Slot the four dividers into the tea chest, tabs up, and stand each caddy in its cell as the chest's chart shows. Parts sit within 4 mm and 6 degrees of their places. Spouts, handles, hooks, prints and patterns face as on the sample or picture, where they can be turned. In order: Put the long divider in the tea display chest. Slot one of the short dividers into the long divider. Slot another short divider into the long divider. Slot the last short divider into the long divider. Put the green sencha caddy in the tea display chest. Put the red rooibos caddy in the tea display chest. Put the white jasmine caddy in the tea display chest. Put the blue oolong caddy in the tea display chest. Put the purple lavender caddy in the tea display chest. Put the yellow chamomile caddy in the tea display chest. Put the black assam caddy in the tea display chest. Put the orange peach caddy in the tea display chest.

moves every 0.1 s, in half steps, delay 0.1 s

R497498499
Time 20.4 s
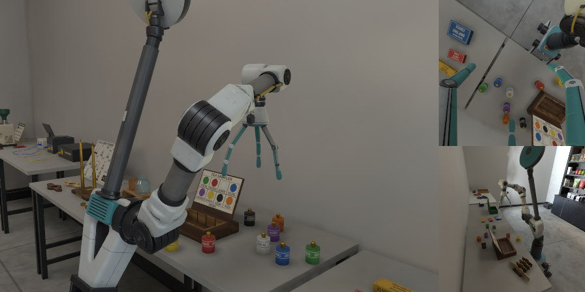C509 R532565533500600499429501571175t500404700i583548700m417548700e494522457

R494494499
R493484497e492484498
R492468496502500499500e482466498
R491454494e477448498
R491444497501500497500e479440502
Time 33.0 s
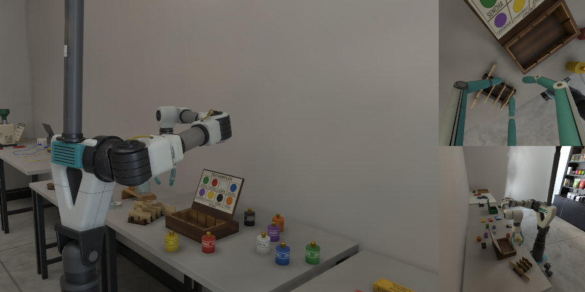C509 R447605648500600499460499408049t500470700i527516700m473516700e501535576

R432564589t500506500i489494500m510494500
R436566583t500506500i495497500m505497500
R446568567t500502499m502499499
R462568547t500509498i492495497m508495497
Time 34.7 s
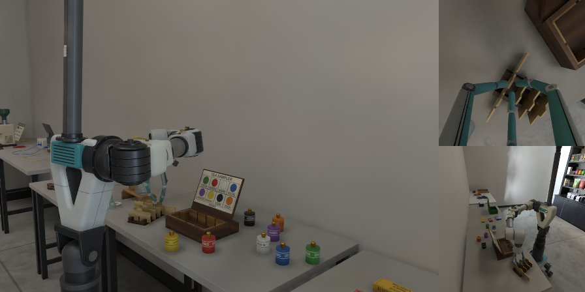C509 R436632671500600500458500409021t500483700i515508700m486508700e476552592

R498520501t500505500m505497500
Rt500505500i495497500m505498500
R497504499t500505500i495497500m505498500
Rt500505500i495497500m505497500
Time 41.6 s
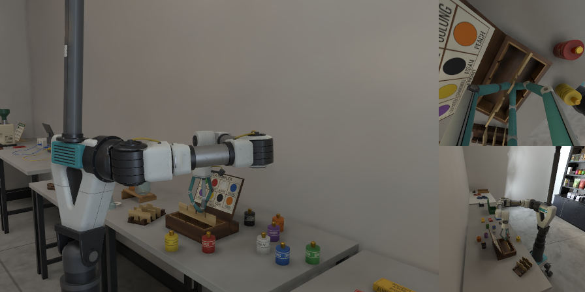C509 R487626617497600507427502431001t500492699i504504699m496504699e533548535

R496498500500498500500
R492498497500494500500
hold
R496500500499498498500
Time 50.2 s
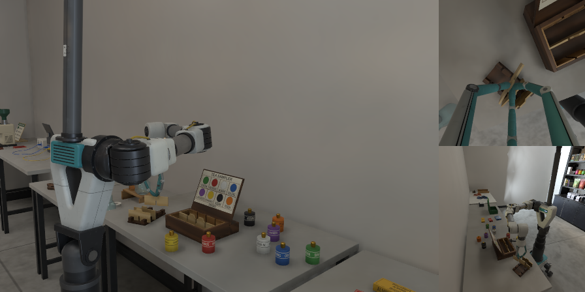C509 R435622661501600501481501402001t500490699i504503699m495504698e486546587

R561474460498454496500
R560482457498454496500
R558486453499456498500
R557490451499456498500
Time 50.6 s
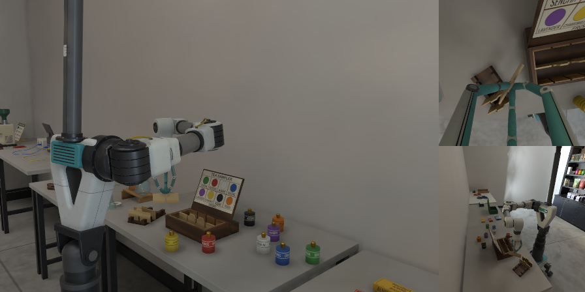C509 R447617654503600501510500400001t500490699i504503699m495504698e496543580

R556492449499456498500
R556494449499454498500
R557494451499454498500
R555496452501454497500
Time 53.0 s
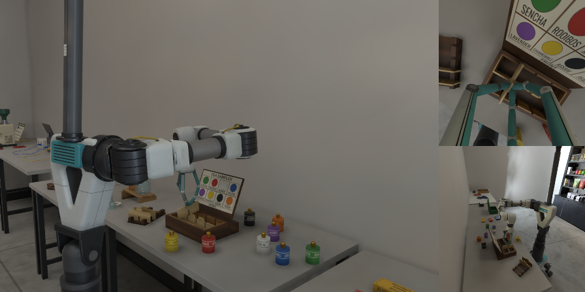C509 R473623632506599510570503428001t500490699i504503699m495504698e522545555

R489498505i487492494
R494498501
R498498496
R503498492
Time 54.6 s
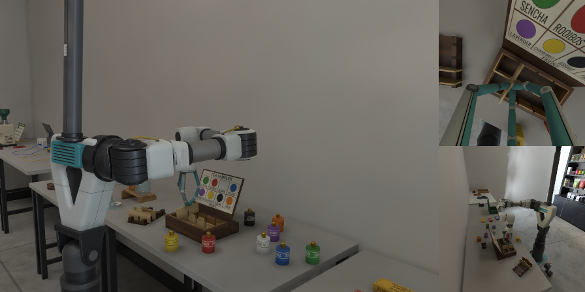C509 R473624632502600506568503427001t500490699i504503699m495504698e522546555

R496500502496494502500
R493498503499490498500
R493498503502488499500
R496498502500496500500
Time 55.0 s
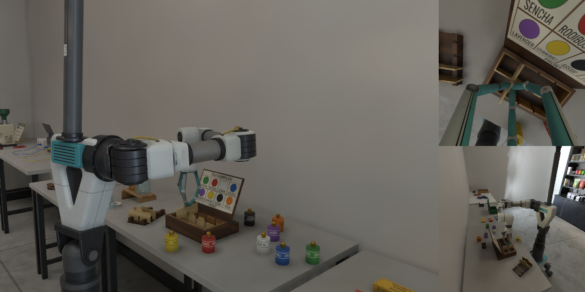C509 R472624632500600503570502429001t500490699i504503699m495503698e521547556

R501498497500504500500
R501498497500510500500
R500498496500512500500
R499498498500504500500
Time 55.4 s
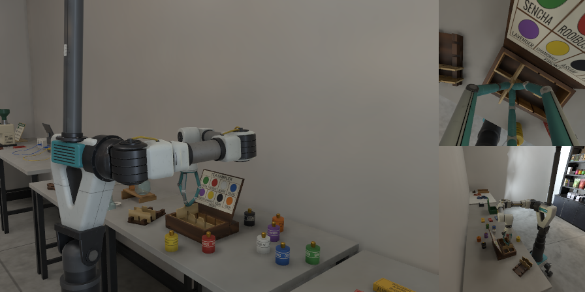C509 R473624632499600503569503428001t500490699i504503699m495503698e522548556

R496498502500496500500
R495498504500490500500
R493498505500490500500
R496500502500496500500i486490493
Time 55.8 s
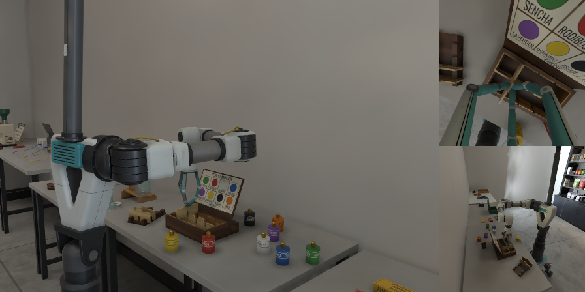C509 R473624632499600503570503429001t500490699i504503699m495503698e522548556

R499502498500504500500
R501502497
hold
hold
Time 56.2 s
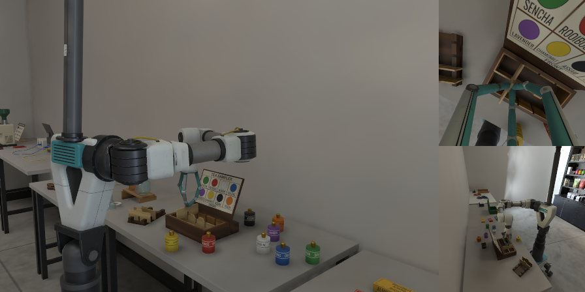C509 R473625632499600503570503428001t500490699i503503699m495503698e522548556

hold
R498506501499500503500
R500514500500498504500
R500522500500498504500
R499526498
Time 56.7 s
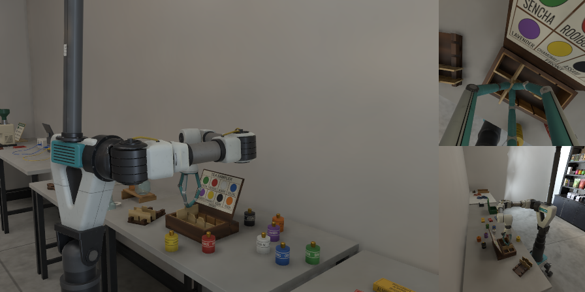C509 R473626632498600503570504429001t500490699i503503699m495503698e522549556

R497528499
R497528499
R497524499
R497520499t500511497
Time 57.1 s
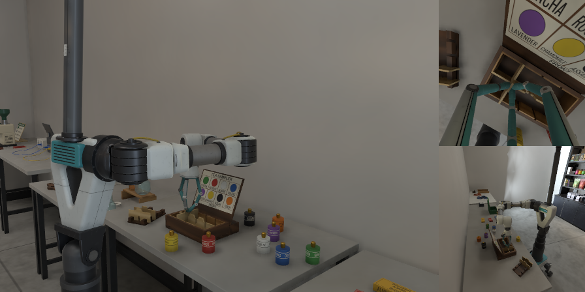C509 R473631632496600503570504429001t500490699i503503699m495503698e522552555

R497514499
R497510499t500508498i489492495m510494496
Rt500503499i496498499m503498499
Rt500500499i500501500m499500500
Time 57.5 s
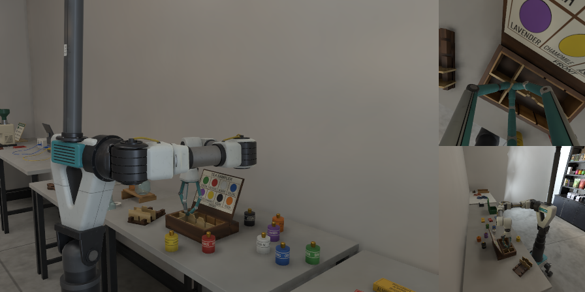C509 R473635632496600503570504429001t500490699i504503699m495503698e522554555

Rt500499499i501501500m499501500
Rt500499500i502501500m499501500
Rt500498500i503501500m498501500
Rt500497500i504502501
hold
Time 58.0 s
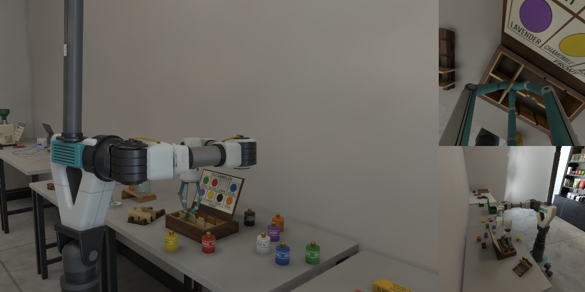C509 R473635632497600503570505429007t500487699i505505698m492505699e522554555

Rt500497500i502501500m499501500
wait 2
R498496501
hold
R496494502t500500501m499500500
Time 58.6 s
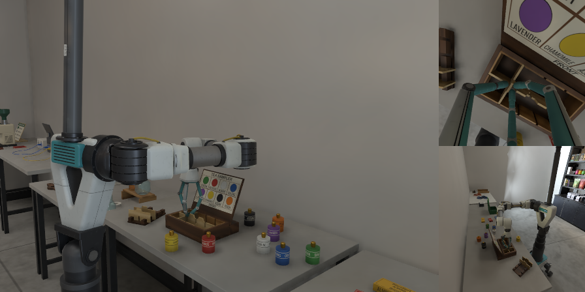C509 R473635632496600503570504429012t500484699i508506699m491506699e522554555

Rt500502500i503501500m498501500
R497496499t500502500
Rt500501500i504501501m498501501
hold
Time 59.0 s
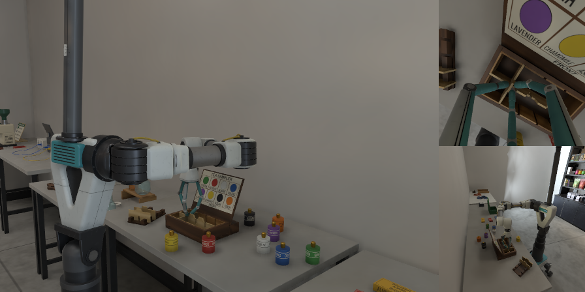C509 R473635632496600503570504429014t500486699i511507699m489507699e522554555

R497496499t500497501i504502501m496502501
R496480500t500497500
R494464501500502500500m497501500
R485456505500508500500
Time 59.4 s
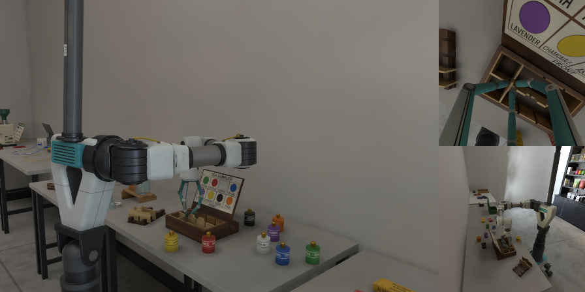C509 R473633632496600503570505429021t500483700i515508700m485509700e522554555

R472460510500514500500
R456468519499526498500
R445476524497536499500
R438484527497542499500
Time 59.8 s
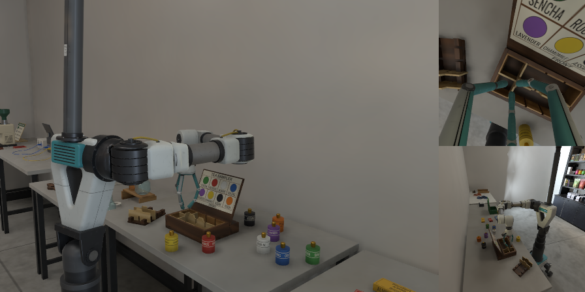C509 R468626635497600503562504422022t500483699i515509700m485509700e520550558

R435490526499542498500
R434490529499542498500
R433490527499542498500e456488545
R432490530499542498500
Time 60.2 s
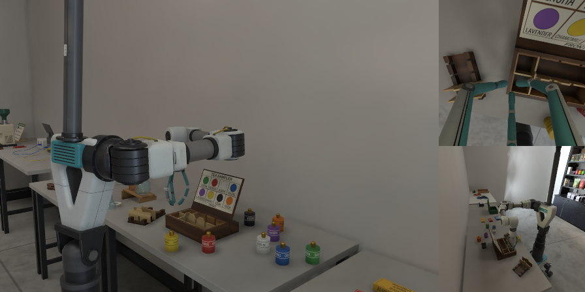C509 R457625640498600502539503408022t500483699i515509700m485508700e513549567

R434492529499542498500
R434492529500544500500
R433494527498544501500
R431492528498542501500
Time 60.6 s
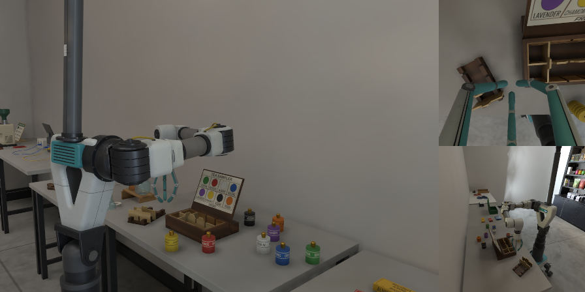C509 R445623645500600502513502401022t500483699i515509700m485508700e504547575

R432492530500542500500
R434492529499542498500
R436494528499542498500
R436496528500542500500
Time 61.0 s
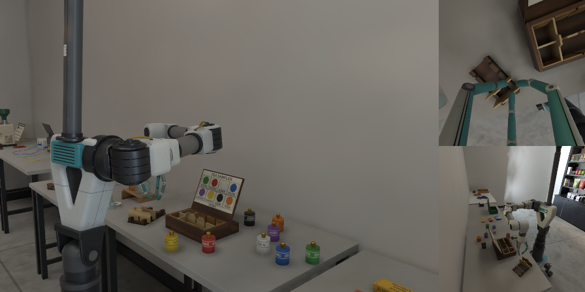C509 R433622651500600501486501401022t500483699i515509700m485508700e493546583

R440498526500542500500
R447506523500536500500
R455518517500526500500
R470528511500516500500
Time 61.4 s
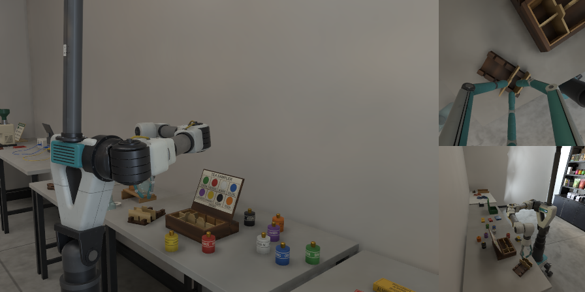C509 R423623655500600500462500407022t500483699i515509700m485508700e483546588

R485532505
R496524500
hold
hold
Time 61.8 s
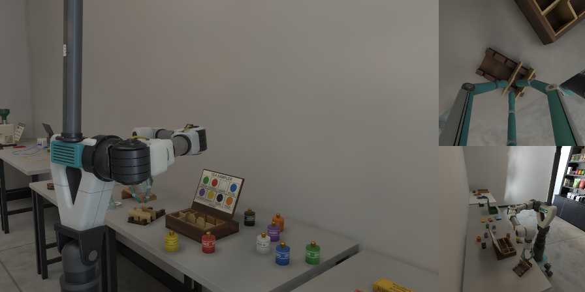C509 R421628656500600500458500409022t500483699i515509700m485508700e480549590

R497498499
hold
R497500499
R499510498
R498522496
R498530496
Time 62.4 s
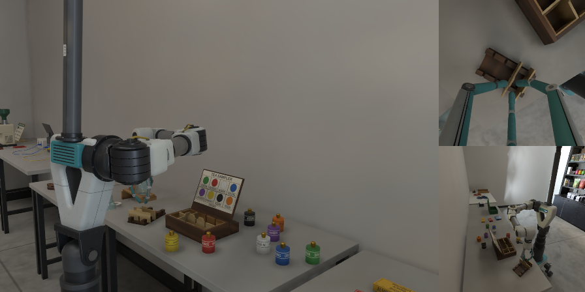C509 R421629656500600500458500409022t500483699i515509700m485508700e480550590

R497530499t500502501i497498500m503498500
R498524501t500504501i495497500m505497500
R498518501t500505500m505497500
Rt500507500i495497500m505497500
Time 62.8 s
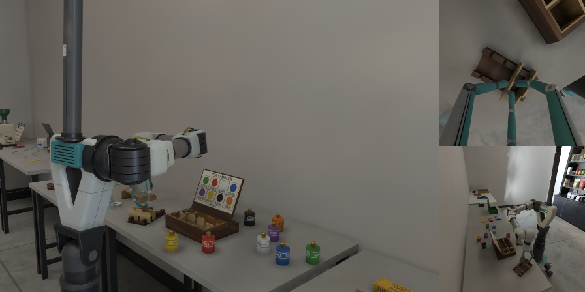C509 R421634656500600500458500409017t500485700i513507700m487507700e480552590

Rt500507500i495497500m505497500
Rt500506500i495497500m505497500
Rt500500499i495496499m501500499
Rt500505498i497497498m504497498
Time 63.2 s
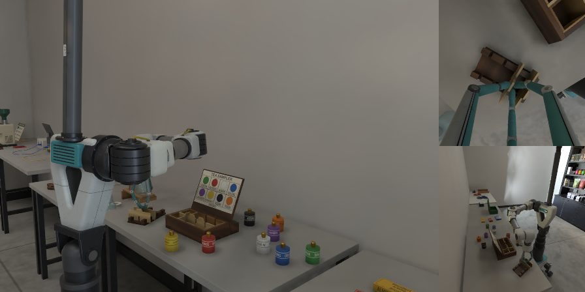C509 R421635656500600500458500409006t500490701i507505700m492505701e480553590

Rt500510496i492494496m509494496
R497482499t500516495i488492494m514490494
R499462498500498500500t500516494i486490493m514489493
R511448495500494500500i486489493
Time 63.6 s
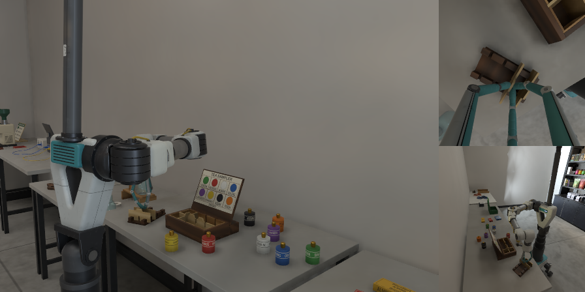C509 R421635656500600500458500409002t500491700i505505699m495505699e480553590

R525446487500488500500t500514495m512488494
R544452481499476498500
R560458474499466498500
R570464470499460498500i486490493m514490493
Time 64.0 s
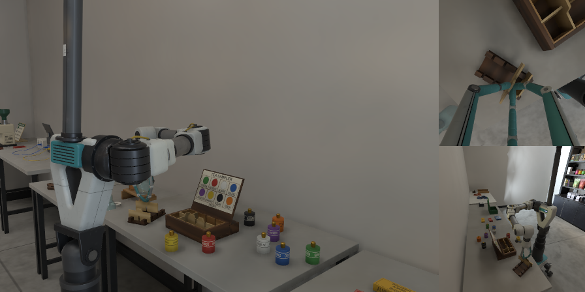C509 R425626655500600500465500406001t500492700i504505699m496505699e484548588

R574468465499458498500
R576472465498458496500
R575474463498458496500
R575478461498458496500
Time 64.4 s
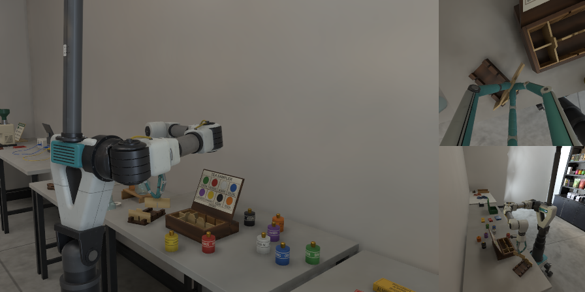C509 R439620649501600500490501401001t500492700i504505699m496505699e496544581

R574482459499456498500
R574486455499456498500
R573488453499458498500
R573490453498458496500
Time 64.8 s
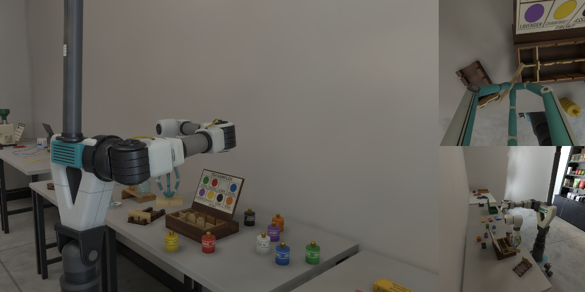C509 R453617642503600501517500401001t500492700i504505699m496505699e507543572

R571490454498458496500
R570492454499456498500
R570494454499458498500
R568496455501458497500
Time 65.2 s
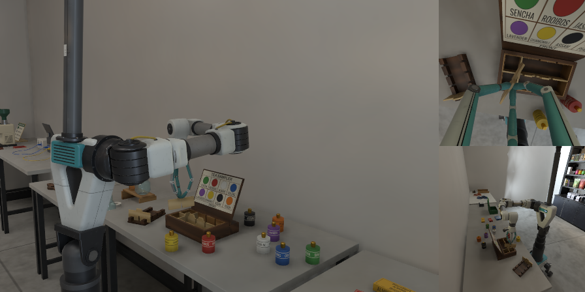C509 R467616633504600502543500410001t500492700i504505699m496505699e517542561

R564498457501458497500
R558506462501464497500e537500440
R545516469499474498500
R529526481500484500500
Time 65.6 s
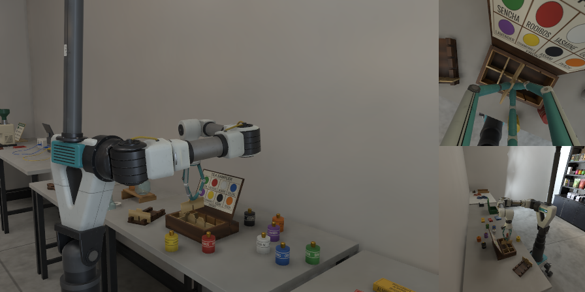C509 R479616625505600504564500423001t500492700i504505699m496505699e525543550

R510532493
R501524497
hold
hold
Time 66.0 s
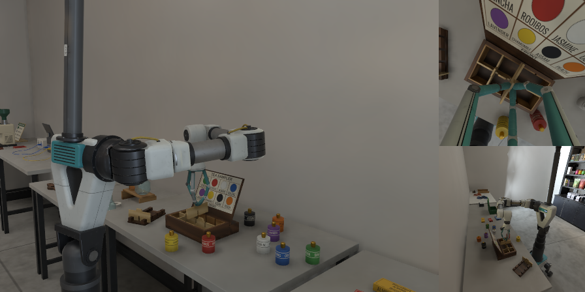C509 R483621623504600504570500428001t500492700i504505699m496505699e528545546

hold
R495502498504502500500
R492504497509502500500
R491506495511502500500
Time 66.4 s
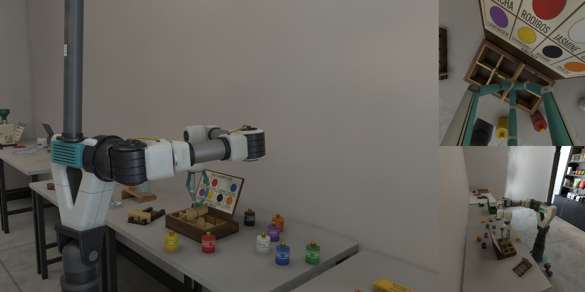C509 R483622623504600505569500428001t500492700i504505699m496505699e528545545

R490506493507502497500
R493504494
R498502495
R501498493
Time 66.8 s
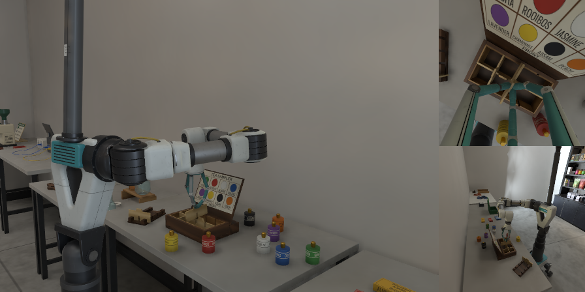C509 R482623623505599509569503427001t500492700i504505699m496505699e529546543

R503498492
R500498496
R495498502
R490498507498500501500m513489494
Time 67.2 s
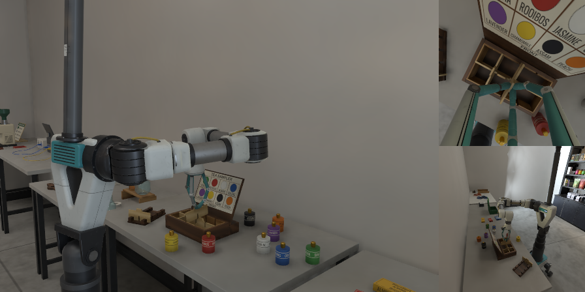C509 R483623621505599510568503427001t500492700i504505699m496505699e529546542

R490498507
R494498501
R500498496
R503496492
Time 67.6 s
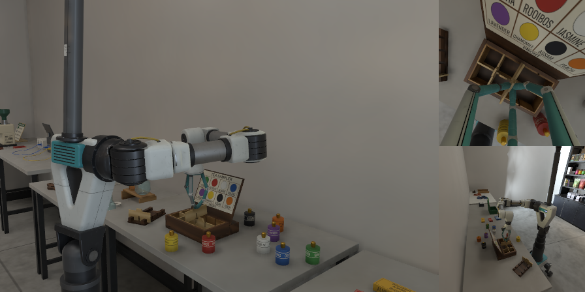C509 R482623622505600509569503427001t500492700i504505699m496505699e529546544

R503498492
R498498496
R494498501
R489498505
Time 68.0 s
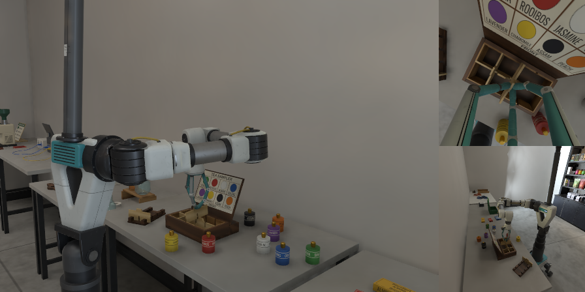C509 R482623621505599509568503427001t500492700i504505699m496505699e529546542

R489498505
R495498502501498502500m514490493
R501498497499498503500
R504498494497502503500
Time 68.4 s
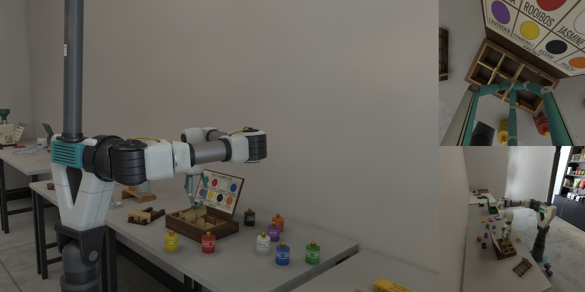C509 R481623622505600509569503427001t500492700i504505699m496505699e529546544

R502498495495506504500
R502500499492506508500
R502504504490504511500
R500502504492500508500
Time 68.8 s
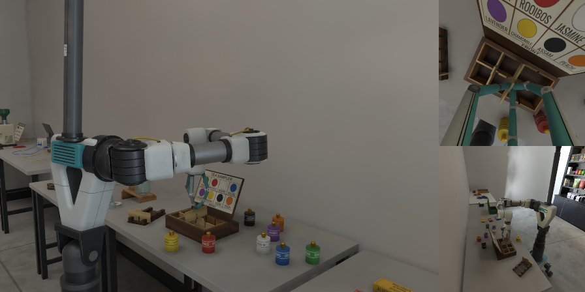C509 R482623621502600506567503426001t500492700i504505699m496505699e529547543

R495500504498494501500
R493496503502490499500
R495498502502490499500
R498500501500496500500
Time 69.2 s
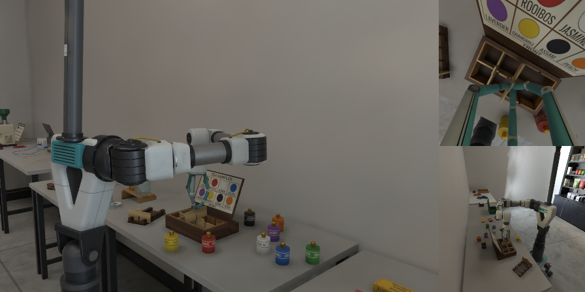C509 R482624622499600503569503428001t500492700i504505699m496505699e529548544

R499500498500504500500
R500498496500510500500
R502498495500512500500
R499498498500504500500
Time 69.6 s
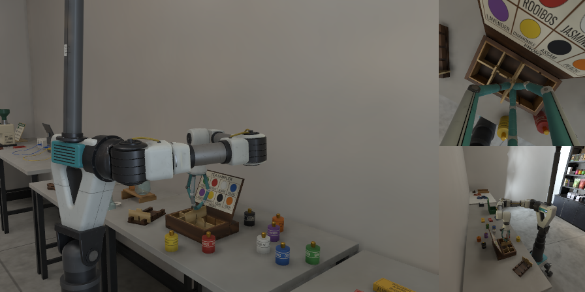C509 R482624622498600503568504427001t500492700i504505699m496505699e529548544

R496498502500496500500
R493498505498490501500
R493496505498488501500
R497500503500496500500
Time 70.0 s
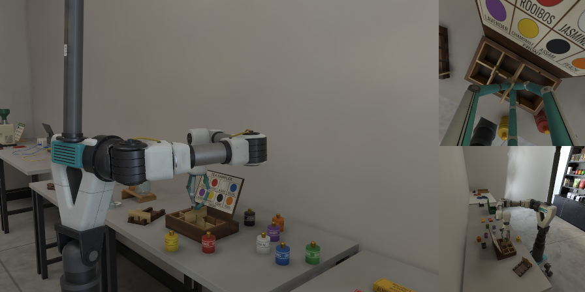C509 R482624622498600503569504427001t500492700i504505699m496505699e529548544

R500502500500504500500
R501502497
hold
hold
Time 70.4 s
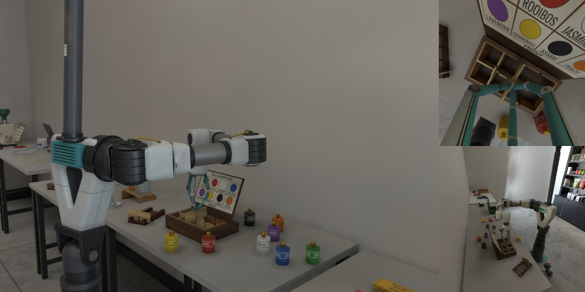C509 R482625622498600503569504428001t500492700i504505699m496505699e529549544

hold
R497504499
R500510500503500501500
R499518498
R499522498
